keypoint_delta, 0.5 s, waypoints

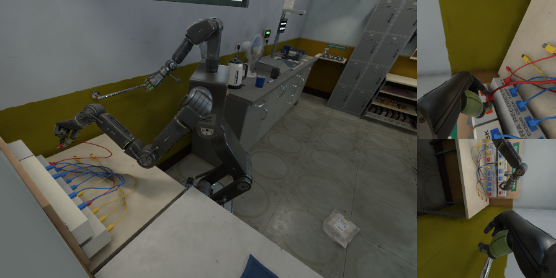R -352 516 1190, -66 73 16, -23 1 -97, 13, tips 15 27 125, 15 67 125, 6 44 74, -10 40 66, -22 39 59. L -602 576 663, -37 73 -58, 84 0 -54, 2, tips 14 -35 124, 16 -58 125, 7 -45 63, -10 -43 56, -22 -42 51. Base. Camera 763, 5 59 80, 100 -9 0

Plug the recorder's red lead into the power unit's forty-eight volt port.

R500500500499500496501500505t500500500i500500500m500500500r500500500l500500500 L436524495484500507493500504t506468485i506530484m500500500r500501500l501500501 B500500500
